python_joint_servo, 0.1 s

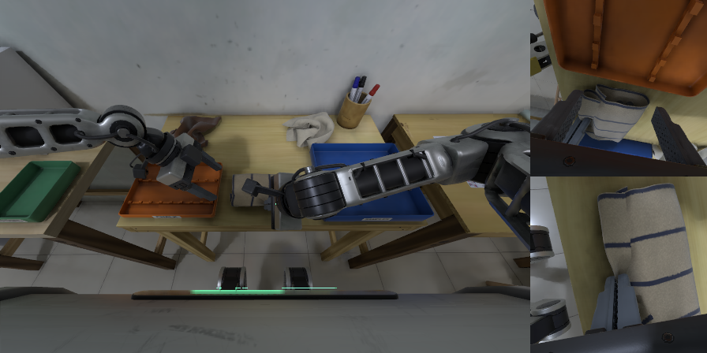R joints 68 31 -101 134 36 -75 16, 303 -11 24, 33 32 -89, 94 0 35, 2. L joints 89 62 -109 122 -81 46 141, 353 131 60, 0 -53 -85, 100 0 0, 80. Torso joints 330. Base. Head 0 56. Camera 111 0 441, 56 0 -83, 0 -100 0
right.servo_j([1.194, 0.541, -1.770, 2.342, 0.632, -1.309, 0.282])
right.gripper.move(0.002)
left.servo_j([1.546, 1.077, -1.902, 2.128, -1.415, 0.804, 2.463])
left.gripper.move(0.080)
torso.move(0.330)
base.move(0.000, 0.000, 0.000)
head.move(-0.001, 0.980)

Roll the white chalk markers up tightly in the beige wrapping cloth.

right.servo_j([1.153, 0.555, -1.816, 2.377, 0.451, -1.320, 0.313])
right.gripper.move(0.000)
head.move(-0.003, 0.978)
